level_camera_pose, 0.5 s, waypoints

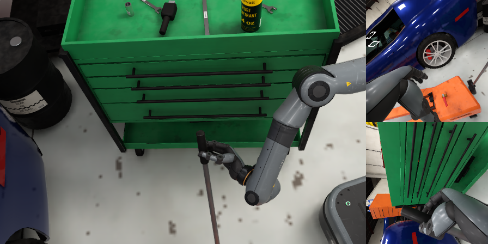R -68 1114 512, -94 -31 16, -3 54 84, 20, tips 16 24 124, 25 60 124, 6 60 124, -14 58 120. L 200 986 20, 0 100 0, 96 0 28, 96, tips 17 13 122, 29 -106 123, 6 -107 125, -18 -107 121. Camera 1907, -11 87 48, 99 12 0
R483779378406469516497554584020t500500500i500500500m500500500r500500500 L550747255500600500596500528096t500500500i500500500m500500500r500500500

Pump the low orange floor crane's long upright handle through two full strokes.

R481799405406477525501570572005t506535488i499485494m500496498r500498499
